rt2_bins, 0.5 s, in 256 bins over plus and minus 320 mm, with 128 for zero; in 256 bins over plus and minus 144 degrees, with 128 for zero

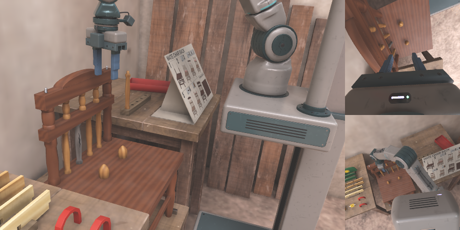R 509 268 1041, 1 0 -100, -97 25 -1, 52. Base. Camera 109 996 1255, 24 -90 -38, -96 -29 8

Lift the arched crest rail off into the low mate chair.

0 163 120 126 128 128 138 134 128 128 128
